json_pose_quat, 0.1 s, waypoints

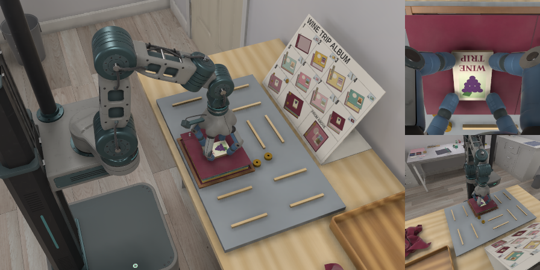R 402 -190 78, 0 0 -100, 69 72 0, 66, tips 0 -43 156, 42 0 156, 0 42 156, -42 0 156. Base. Camera 59 -1006 1111, 23 63 -74, 94 -35 0
{"arm": {"position": [0.402, -0.190, 0.078], "rotation": [0.001, -0.375, -0.927, 0.001], "gripper": 0.066, "thumb": [0.000, -0.043, 0.156], "index": [0.042, 0.000, 0.156], "middle": [0.000, 0.042, 0.156], "ring": [-0.042, 0.000, 0.156]}, "base": [0.000, 0.000, 0.000]}

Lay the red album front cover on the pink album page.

{"arm": {"position": [0.402, -0.190, 0.076], "rotation": [-0.002, -0.374, -0.928, 0.000], "gripper": 0.081, "thumb": [0.000, -0.050, 0.158], "index": [0.051, 0.000, 0.158], "middle": [0.000, 0.051, 0.158], "ring": [-0.050, 0.000, 0.158]}, "base": [0.000, 0.000, 0.001]}
